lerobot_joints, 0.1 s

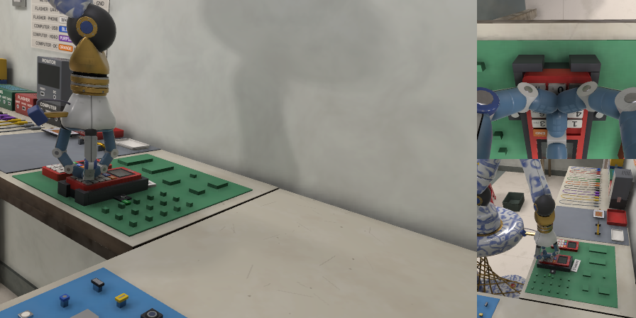R joints -17 26 -48 129 30 38 -108, 374 -149 886, 0 -1 -100, 57 82 -1, 0, tips 0 -7 133, 7 4 133, -7 4 133. Torso joints 519. Base. Camera -83 -678 1122, 86 45 -24, 49 -86 13
{"j1.pos": -17.1, "j2.pos": 25.5, "j3.pos": -48.1, "j4.pos": 128.6, "j5.pos": 30.3, "j6.pos": 37.6, "j7.pos": -107.8, "grip.pos": 0, "thumb_x.pos": 0.0, "thumb_y.pos": -6.9, "thumb_z.pos": 132.9, "index_x.pos": 7.0, "index_y.pos": 4.5, "index_z.pos": 133.0, "middle_x.pos": -7.2, "middle_y.pos": 4.4, "middle_z.pos": 132.7, "t1.pos": 519.4, "forward.pos": 0.0, "left.pos": 0.0, "turn_left.pos": 0.0}

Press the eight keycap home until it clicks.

{"j1.pos": -16.4, "j2.pos": 26.2, "j3.pos": -47.3, "j4.pos": 128.7, "j5.pos": 31.2, "j6.pos": 37.0, "j7.pos": -108.5, "grip.pos": 0, "thumb_x.pos": 0.0, "thumb_y.pos": 1.6, "thumb_z.pos": 127.4, "index_x.pos": -3.5, "index_y.pos": -2.0, "index_z.pos": 125.0, "middle_x.pos": 2.8, "middle_y.pos": -1.6, "middle_z.pos": 124.7, "t1.pos": 519.1, "forward.pos": 0.0, "left.pos": 0.1, "turn_left.pos": 0.0}
